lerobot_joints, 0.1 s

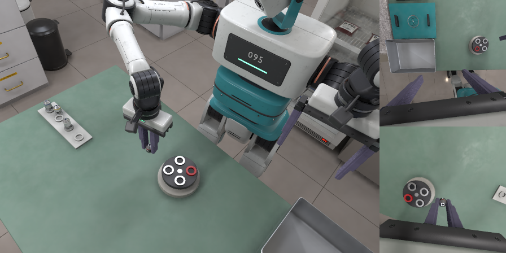R joints 106 31 -103 94 -75 85 -128, 475 -129 116, -2 1 -100, 14 -99 -2, 22. L joints 138 51 -101 101 125 -110 53, 372 260 333, 0 0 -100, 0 -100 0, 128. Torso joints 378. Base. Camera 830 198 824, -55 -31 -78, -59 80 10
{"right_j1.pos": 106.2, "right_j2.pos": 30.8, "right_j3.pos": -102.6, "right_j4.pos": 93.6, "right_j5.pos": -75.1, "right_j6.pos": 85.0, "right_j7.pos": -127.7, "right_grip.pos": 17, "left_j1.pos": 138.4, "left_j2.pos": 51.3, "left_j3.pos": -101.4, "left_j4.pos": 100.7, "left_j5.pos": 125.3, "left_j6.pos": -110.3, "left_j7.pos": 52.9, "left_grip.pos": 100, "t1.pos": 378.4, "forward.pos": 0.0, "left.pos": 0.0, "turn_left.pos": 0.0}

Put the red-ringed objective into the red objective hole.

{"right_j1.pos": 105.2, "right_j2.pos": 23.8, "right_j3.pos": -99.8, "right_j4.pos": 93.7, "right_j5.pos": -75.3, "right_j6.pos": 85.3, "right_j7.pos": -135.5, "right_grip.pos": 0, "left_j1.pos": 138.5, "left_j2.pos": 51.3, "left_j3.pos": -101.4, "left_j4.pos": 100.7, "left_j5.pos": 125.3, "left_j6.pos": -110.3, "left_j7.pos": 52.9, "left_grip.pos": 100, "t1.pos": 378.4, "forward.pos": -0.2, "left.pos": 0.0, "turn_left.pos": 0.0}
